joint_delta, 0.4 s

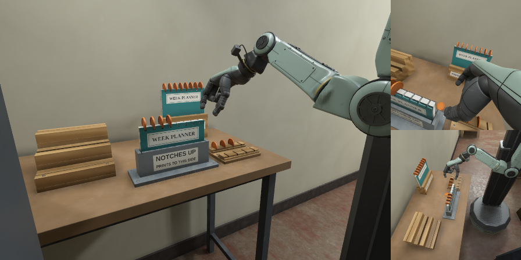R joints 94 0 119 23 -75 7, 167 -496 989, 43 -9 -90, -2 -100 10, 44, tips 19 12 148, 19 99 150, 8 52 89, -13 48 79. Torso joints 740. Base. Camera 556 127 1112, -45 -85 -27, -88 47 -1

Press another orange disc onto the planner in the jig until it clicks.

R614524378577529362501t500501500i500500500m500500499r500500500 B500500500
